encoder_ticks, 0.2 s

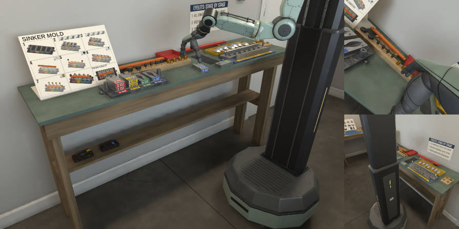R joints 45 3 101 -29 -77 41, 363 -410 956, -10 -3 -99, 4 -100 3, 115, tips 19 -13 147, 31 124 150, 8 125 150, -13 48 80. Torso joints 832. Base. Camera 1306 720 1420, -51 -71 -49, -81 59 -1
2560,2076,3193,1714,1170,2510,115,19,-13,147,31,124,150,8,125,150,-13,48,80,832,0,0,2048

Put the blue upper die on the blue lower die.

2625,2043,3198,1728,1205,2538,115,19,-14,147,31,125,149,8,125,150,-13,48,79,832,0,0,2048
